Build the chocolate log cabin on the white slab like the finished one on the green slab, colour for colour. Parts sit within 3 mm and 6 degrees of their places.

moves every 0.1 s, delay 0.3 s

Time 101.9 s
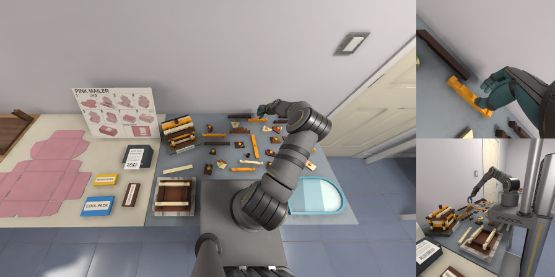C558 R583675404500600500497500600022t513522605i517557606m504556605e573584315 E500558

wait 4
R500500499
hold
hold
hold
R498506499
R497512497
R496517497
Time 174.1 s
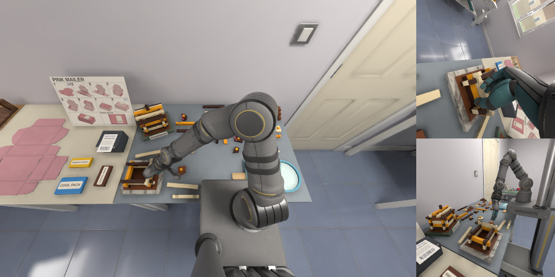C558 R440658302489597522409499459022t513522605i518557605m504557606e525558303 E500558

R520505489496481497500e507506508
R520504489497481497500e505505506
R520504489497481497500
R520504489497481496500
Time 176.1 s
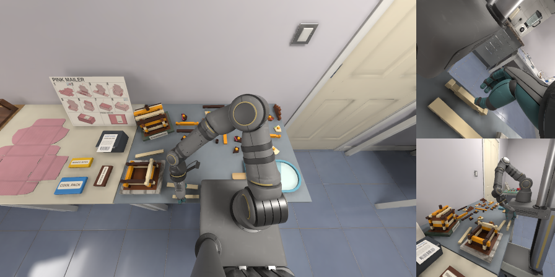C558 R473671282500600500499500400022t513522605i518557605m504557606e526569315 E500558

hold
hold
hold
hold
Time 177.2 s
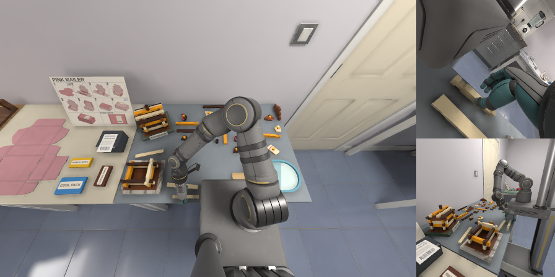C558 R473678282500600500500500400022t513522605i518557605m504557606e523573317 E500558

Rt500506500i500495500m500494500
R501501500i500495500
Rt500500499i500495500m500499499
Rt500505498i500499499m500498498
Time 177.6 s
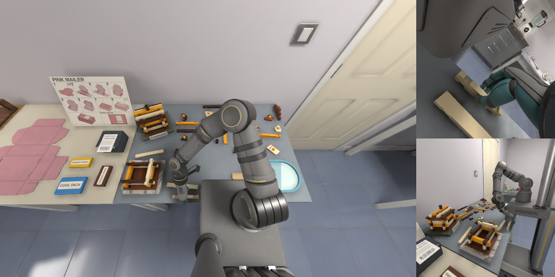C558 R473682282500600500501500400013t513527605i518553605m504552606e521577319 E500558

Rt501511496i499497498m500497498
Rt501512497
Ri499496499m500496499
R501498500t501509498i500495499
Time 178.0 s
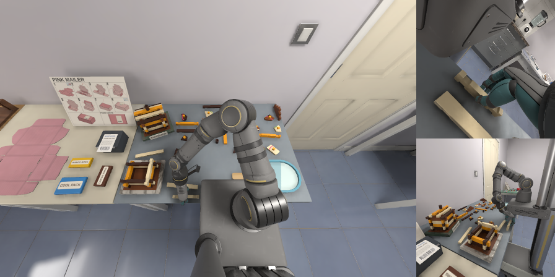C558 R473682282500600500501500400011t513527605i518551605m504551605e520577319 E500558

R501492501
R500484501
R499471501500501500500
R497461501500503500500
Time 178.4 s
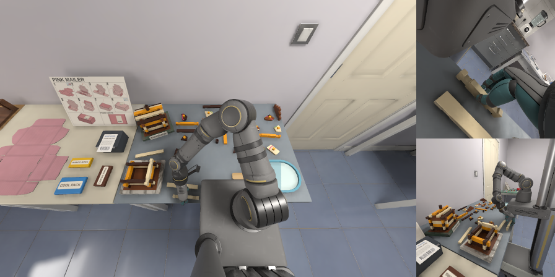C558 R473682282500600500501500400010t513529605i518552605m503551606e521577319 E500558

R489453504500508500500e515472481
R480452508500513500500
R471458511500518500500
R466467512499521500500
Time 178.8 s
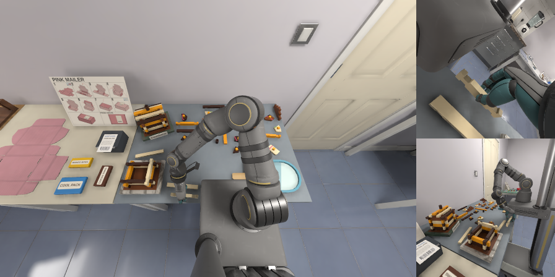C558 R472671282500600500499500400010t513529605i518552605m503551606e524571316 E500558

R464476513499523500500
R464482513499523500500t499509497
R465486514500523501500
R465489513500523501500
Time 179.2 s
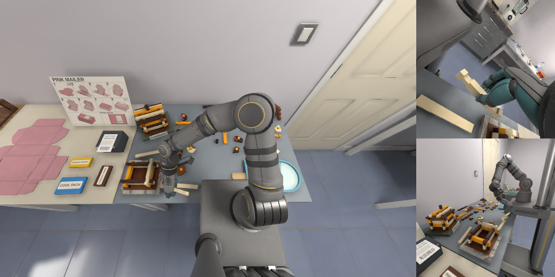C558 R461657286500600500477500403010t513529605i518552605m503551606e527563310 E500558

R464491513500523501500
R464493513500522500500
R464494513500522500500
R465495513501523501500
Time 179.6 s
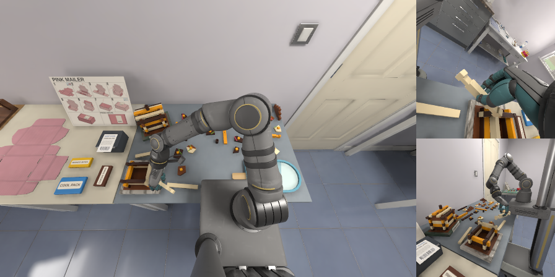C558 R448652290500600500450500413010t512529605i518551605m503551606e525563308 E500558

R465496513501523501500
R465496513500523501500
R465496513500522501500
R465495513500523501500
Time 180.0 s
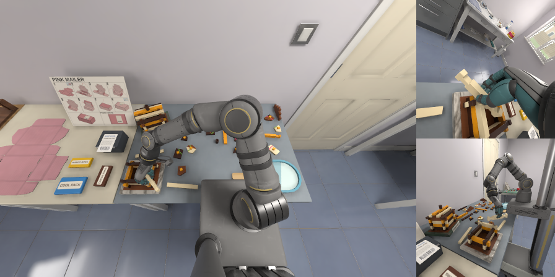C558 R435651295501600500428500431010t512529605i518551605m503551606e519564307 E500558

R465495513500523501500
R465495513500523500500
R465496513501522500500
R465498513501522500500
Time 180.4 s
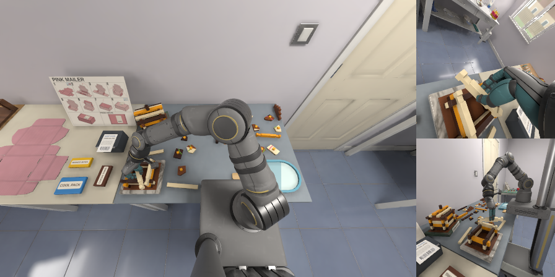C558 R422650299500600500412500453010t512529605i518551605m503551606e513564304 E500558

R465501512501522501500
R468507512500521501500
R475516509500516501500
R485525506500510500500
